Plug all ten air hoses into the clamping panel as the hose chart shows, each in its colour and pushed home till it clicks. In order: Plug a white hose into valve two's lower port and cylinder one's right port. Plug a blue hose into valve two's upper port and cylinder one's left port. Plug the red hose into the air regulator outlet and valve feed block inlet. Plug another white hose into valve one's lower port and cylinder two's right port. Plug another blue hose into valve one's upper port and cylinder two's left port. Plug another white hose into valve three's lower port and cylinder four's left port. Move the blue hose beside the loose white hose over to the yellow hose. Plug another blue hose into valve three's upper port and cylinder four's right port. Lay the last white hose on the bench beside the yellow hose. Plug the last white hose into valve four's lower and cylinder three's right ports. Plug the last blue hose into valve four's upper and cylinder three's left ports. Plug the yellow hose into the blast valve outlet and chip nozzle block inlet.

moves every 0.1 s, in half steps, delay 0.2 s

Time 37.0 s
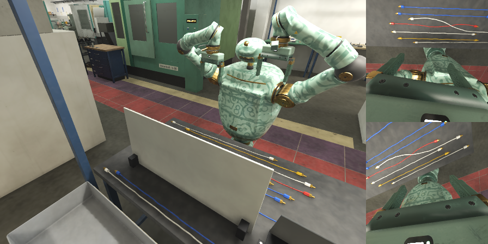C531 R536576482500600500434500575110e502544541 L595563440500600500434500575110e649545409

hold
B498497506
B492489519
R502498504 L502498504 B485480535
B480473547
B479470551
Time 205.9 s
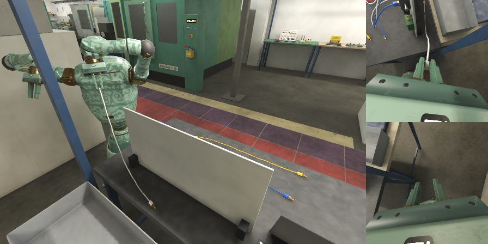C531 R293600479490585448402500520031e234564536 L391585472521587455410500457015e450542512

B480523495
L500498504 B478526495
B477528495
B476529494
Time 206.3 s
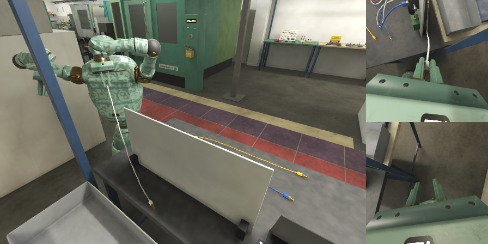C531 R303600489489585448402500521031e245564548 L400585481521587455409500458015e461542520

B474530494
B472532494
B471534493
B470536493
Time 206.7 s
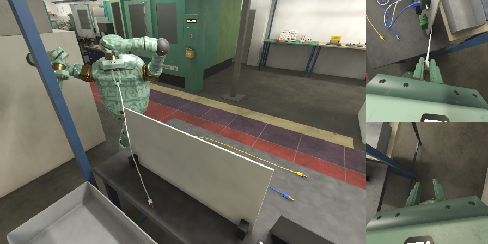C531 R314600501488585449403500523031e258564562 L411585492520587454408500460015e473542530

B469537493
B468539492
B467540492
B466540492
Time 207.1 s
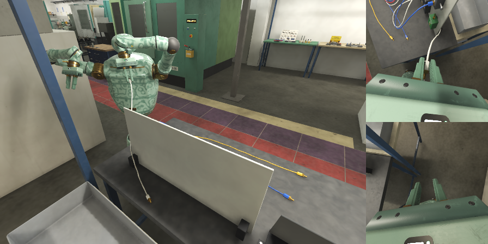C531 R329600516487585449403500525031e273564578 L426585504519587454407500462015e488542541

B466541492
B465543491
B464543491
B463543491
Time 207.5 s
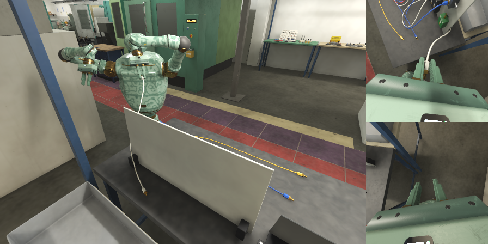C531 R345600532486585449404500528031e291564595 L442585518518587453406500465015e505542553

B463544491
B463545491
B463545492
B463544492
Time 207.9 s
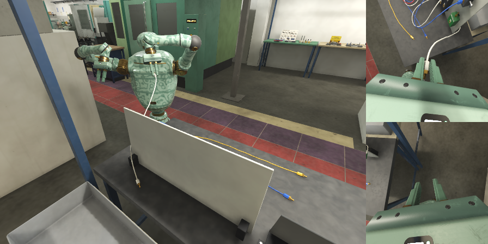C531 R363600549484585450405500530031e311564613 L459585532516587453406500467015e523542565

B463544491
B463544491
B463544491
B463544491
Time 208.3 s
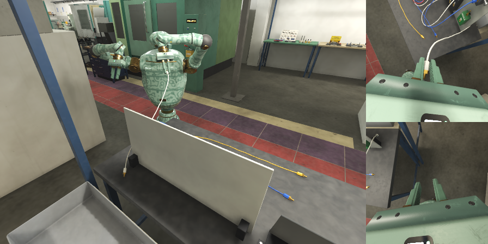C531 R382600565483585450405500533031e331564631 L478585546515587452405500470015e542542577

B464543491
B465542492
B465542492
B466541492
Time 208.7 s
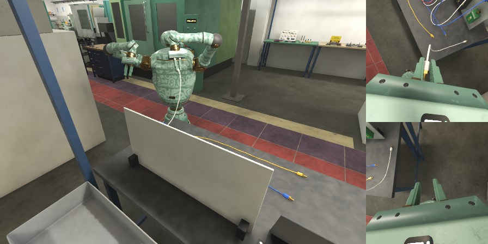C531 R401600581482585451406500535031e352564647 L496585559514587452404500472015e561542588

B467539492
B468538492
B469537493
B470536493
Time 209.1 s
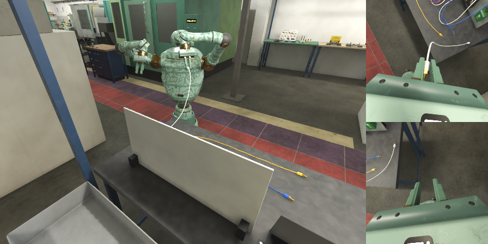C531 R418600594480585451407500537031e371564662 L513585570512587452403500475015e579542598

B471534493
B473533493
B474531494
B475529494
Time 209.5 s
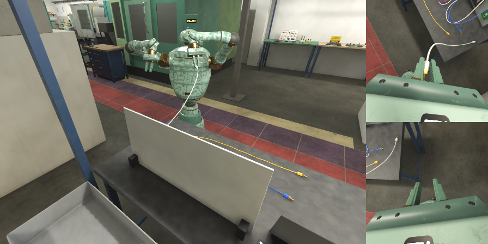C531 R434600606479585451408500539031e388564675 L528585580511587451403500477015e594542606

B477527495
B479526495
B480524495
B482521496
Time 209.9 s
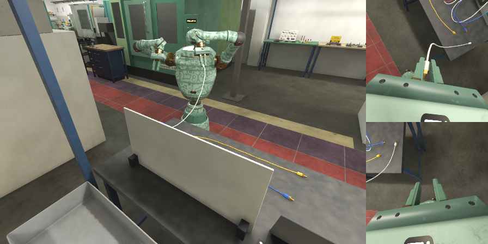C531 R446600615479585452409500541031e401564685 L540585587511587451402500478015e607542613

B484519496
B486517496
B487515497
B489513498
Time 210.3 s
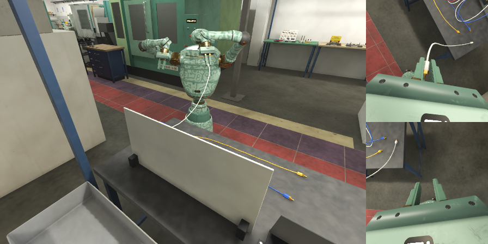C531 R455600621478585452409500542031e411564691 L548585592510587451402500480015e616542617

B491510498
B493508498
B496506499
B498503500
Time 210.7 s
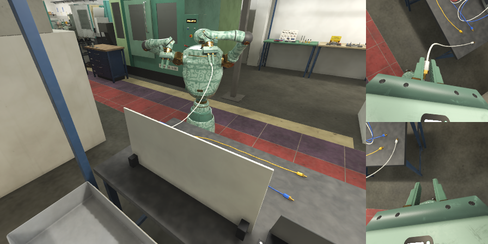C531 R460600625478585452410500543031e417564695 L553585595510587451402500480015e621542619

hold
B501502499
B503504498
B505506497
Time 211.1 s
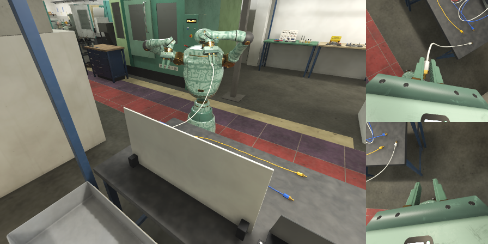C531 R461600625478585452410500543031e418564695 L554585595510587451402500480015e622542619

B507509496
B509512495
B510514494
B512516493
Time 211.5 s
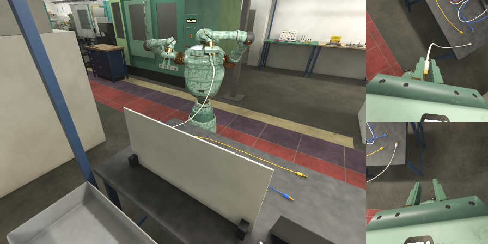C531 R463600622477585452410500544031e421564693 L556585591509587451402500481015e624542615

B514518493
B516520492
B518523490
B519525489
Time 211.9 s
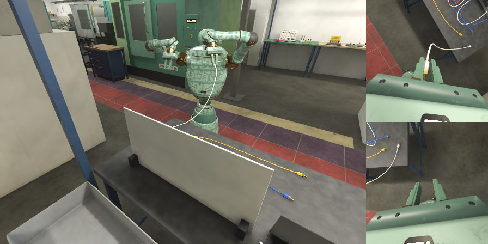C531 R467600617476585453411500546031e427564689 L559585584508587451401500484015e628542606

B521527489
B522528488
B523530487
B525532487
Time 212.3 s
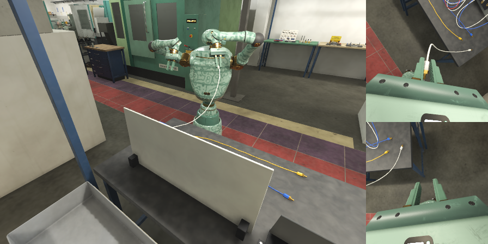C531 R473600608474585454413500549031e435564681 L564585572506587450401500487015e633542591

B526533486
B527534485
B528536485
B529537484
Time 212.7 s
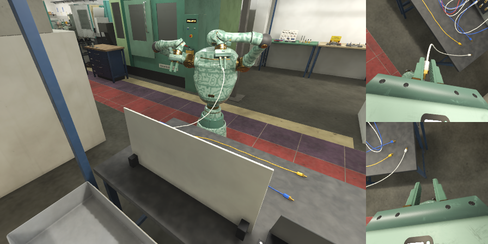C531 R480600597472585455415500553031e445564672 L570585557504587450400500491015e639542574

B530538484
B530538484
B530539483
B531539483
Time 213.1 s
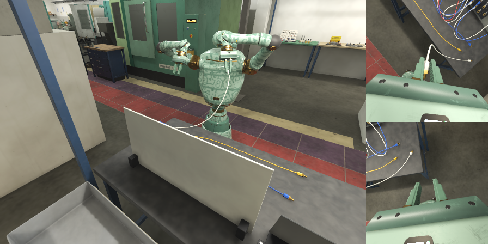C531 R488600584470585456418500557031e457564661 L575585540502587450400500496015e646542553

B531540483
B531540483
B531540483
B531539484
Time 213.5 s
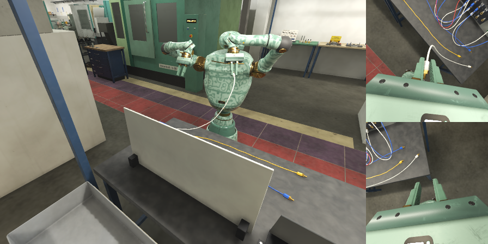C531 R495600570468585458421500561031e468564648 L580585521499587450400500501015e651542531

B531539484
B531539483
B530538484
B529537484
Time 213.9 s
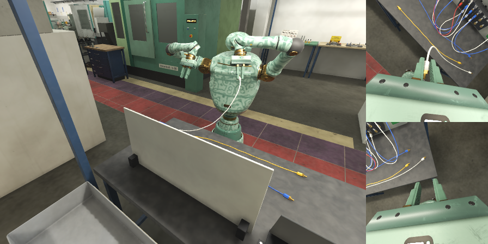C531 R501600556466585460424500565031e478564635 L584585503497587450400500507015e655542509

B528536484
B527535485
B527534486
B526533486
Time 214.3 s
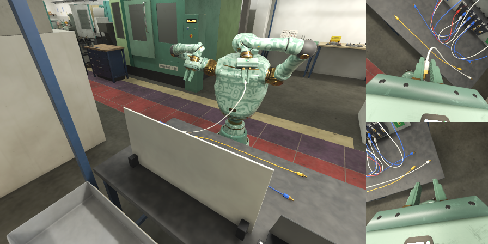C531 R507600542464585461427500568031e487564623 L586585486494587450401500511015e658542488

B524531487
B523530488
B521528488
B520526489
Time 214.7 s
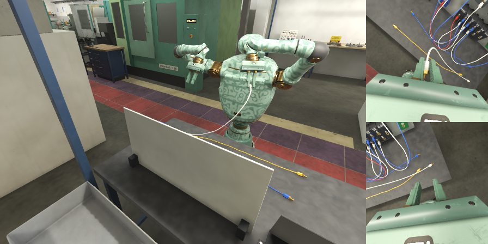C531 R511600530463585463430500571031e495564612 L588585470492587451401500515015e660542470

B519524490
B517522491
B515520491
B514517492
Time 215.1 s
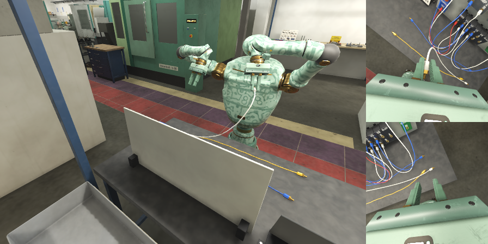C531 R514600521461585464432500573031e500564603 L589585459491587451402500518015e661542456

B512515494
B510513495
B508511495
B506508496
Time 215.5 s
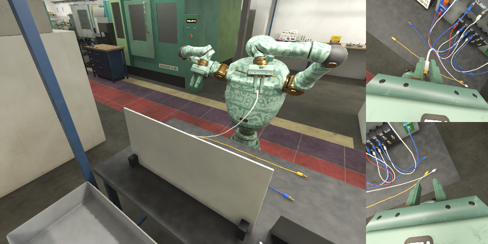C531 R515600515461585465434500575031e503564597 L589585451490587451402500520015e661542447

B504505498
B502503499
hold
hold
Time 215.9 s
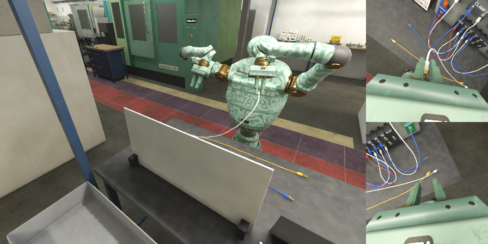C531 R516600513460585465434500575031e505564595 L589585448489587451402500521015e661542444

hold
hold
hold
hold
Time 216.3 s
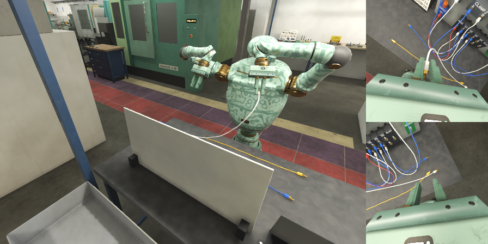C531 R516600513460585465434500575031e505564595 L589585449489587451402500521015e661542444

L506520494500508500500
L510544484500518500500
L514564474502528500500
L518578468502534498500
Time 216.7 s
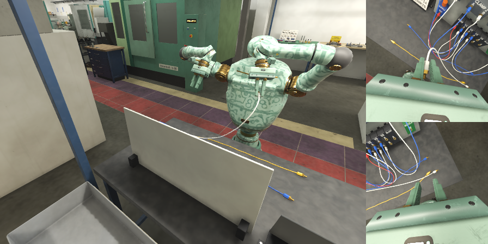C531 R516600513460585465434500575031e505564595 L590590447486587452404500527015e663545441

L520586466502536498500
L520586468502536500500
L520586468504536500500
L520586466502536498500
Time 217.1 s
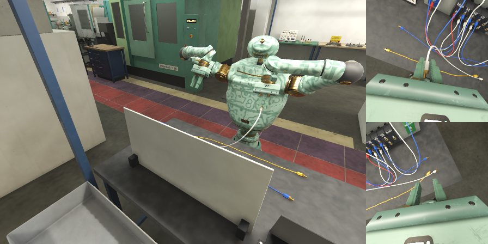C531 R516600513461585465434500575031e505564595 L594608439475587458415500552015e674559431

L520590466502536498500
L520590468502536500500
L520592468502536500500
L520594468500536498500
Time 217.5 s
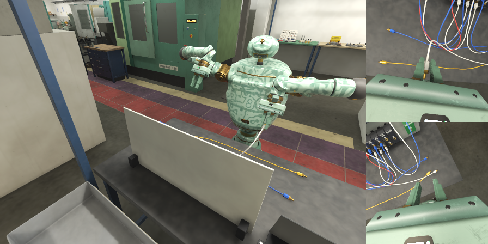C531 R516600513461585465434500575031e505564595 L598628432466588468432500573015e686575427

L520596470500534498500
L520598472500532500500
L522600476500530500500
L520598480500526500500
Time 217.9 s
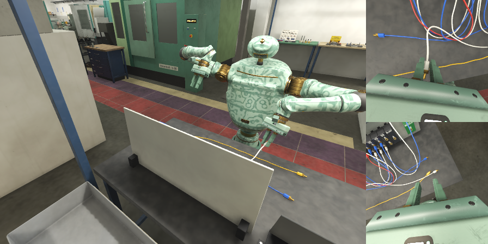C531 R516600513460585465434500575031e505564595 L602649425460589479454500589015e695588427

L518588484500520500500
L516578490500516500500
L510558492500512500500
L508540494500508500500
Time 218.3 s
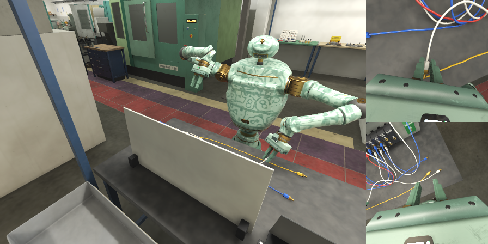C531 R516600513460585465434500575031e505564595 L605669421457589486469500595015e698596428

L504520498
L502506500
hold
hold
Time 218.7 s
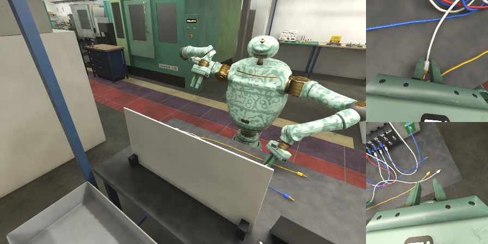C531 R516600513460585465434500575031e505564595 L606675420456589488473500596015e698598428

L500500500500500500535
hold
hold
hold
L500488502500498500500
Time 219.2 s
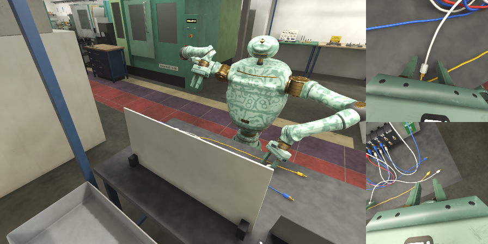C531 R516600513460585465434500575031e505564595 L606675420456589488473500596050e698598428

L500470502500492500500
L500458500500490500500
L500456500500490500500
L500466500500490500500
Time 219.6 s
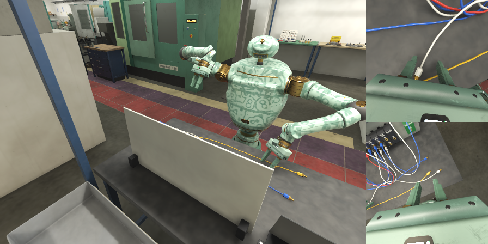C531 R516600513460585465434500575031e505564595 L606671420457589486469500595050e699597428

hold
hold
L500500502
hold
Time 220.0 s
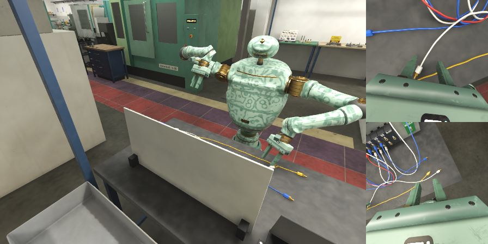C531 R516600513460585465434500575031e505564595 L606665420457589484464500593050e700595429

R498502498500502500503 L500496502500492500497
R492508494500506500500 L500490500500476500500
R484512492500508500503 L500488500500466500500
R478516488500512500500 L500486502500464498500
R476522484500516500506 L500486502500462498496
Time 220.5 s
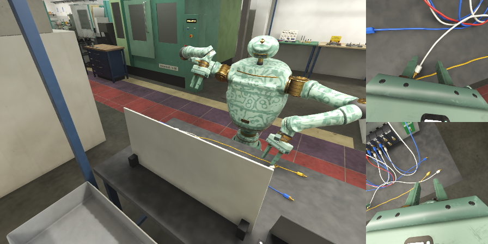C531 R515601512459585467436500577037e504564594 L606664420460589479453500589047e698595428

R472526482500516500500 L498486500500462500500e474486490
R468526480500518500506 L500488500500464500497e472490492
R468526480498520502500 L500486502500464500500e470492492
R470526480498518502504 L500486502500462500500
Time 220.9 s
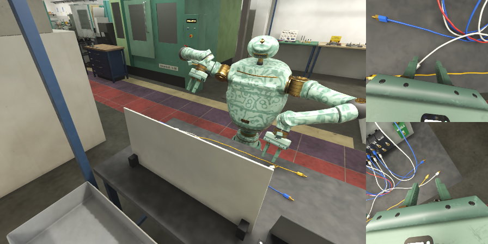C531 R510606509457585471444500583043e503564590 L606662420467589470433500574043e694593427

R470530482500518500500 L500486500500462498500
R470528482500520500503 L498486500500464500496
R472528486498520502500 L500488500498464500500
R476528490498518502500 L504488500498462500500
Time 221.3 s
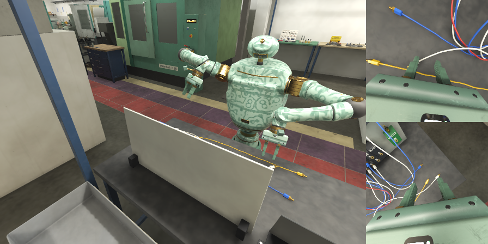C531 R501613504452585479459500591056e502565582 L606658421478590461413500549036e686591424

R478528494498518502500 L504488502498462500500
R480530496500518502500 L502488502498462500497
R484532498500520502500 L502488500498462500500
R484530498498520504500 L504490500496464500500
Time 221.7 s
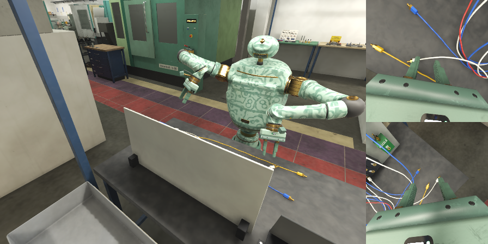C531 R496618502449584484471500596056e501566579 L606656421488589456403500526036e681590424

R486530502498518504500 L506490502496464500500
R488530506500518504496 L506490502496464498500
R490530506500518504500 L504488500496464498500e466478500
R492532508500518504496 L506490500494462500500e464476502
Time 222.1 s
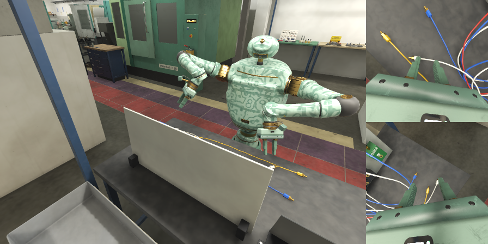C531 R493626502445583492485500599056e500567574 L607654421501588453400499498033e674588423

R494532510498518504500 L508492500494462498500
R494532512498518504496 L508490502494464498497
R496532514500520506500 L508490502494464498497
R496534514500520506496 L508492500494462496500
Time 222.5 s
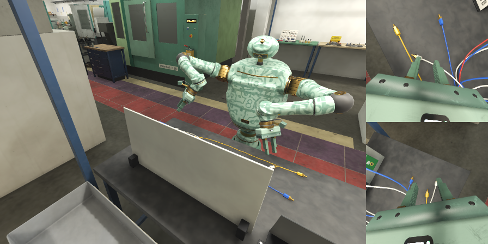C531 R491634504442581500501500600044e499570569 L608652421517586452406500466033e665584424

R496534512500518504500 L510492500496462496500
R494536512502518504496 L508492500494464496500
R496536514502518504500 L510494500494464496500e474486506
R496540514500518504496 L510496500496464496500
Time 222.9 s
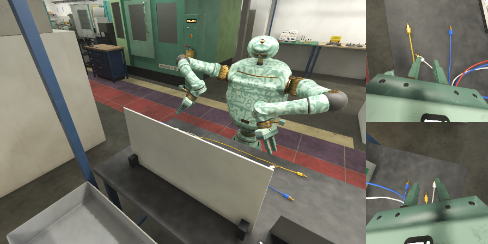C531 R489641507440579510516500599036e499573564 L610650421532584456419500441030e659582424

R494544512500518504500 L510498502496464496500
R494546510500518502500 L510500500496464494503
R496546508500516502500 L510502498496464494500
R498546506500514502500 L510508500496464494500
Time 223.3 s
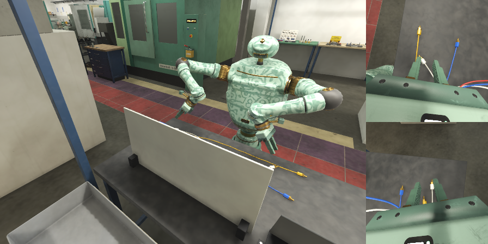C531 R488651510439577519530500595032e498578560 L612650421546581464438500421030e654581425

R498540504500510500500 L510516500496464494500
R496534502500508500500 L510530498498466496505
R498530502500506500500 L510552496498470498500
R500524502500506500500 L510558494498478500500
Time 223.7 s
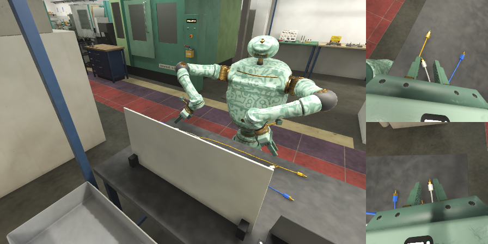C531 R487659511441577525538500592032e498583556 L614652420557578474459500409033e651583426

R500516502 L506548496500486500500
R500510502498502500500 L504530498
L502514500
hold
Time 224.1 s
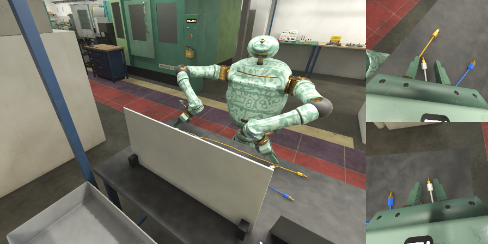C531 R487665511442576528542500591032e498587554 L616664419562577486477500403038e649593425

hold
hold
R498522504 L500520502500500500491
R496542506 L502538502
R498542504 L502542500
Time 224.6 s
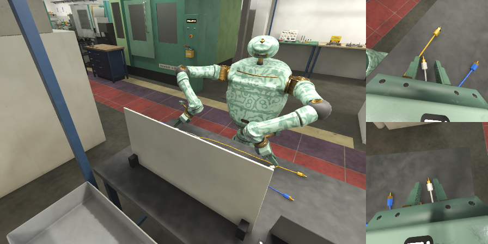C531 R487666511442577527543500590032e498588554 L616665419562577485477500403038e649595425

R500532500500498500500 L500532500
R502522500 L502522502
R502514500 L502514500
L500506500
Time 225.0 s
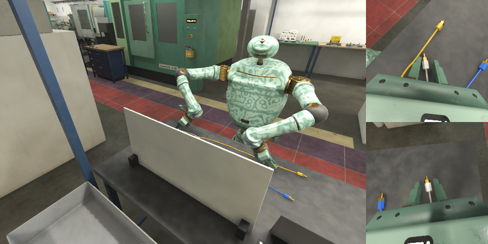C531 R486675512442576527542500591032e498593553 L616674419562577486477500403029e648600426

R500502500 L500502500
hold
hold
L500500502500500500490
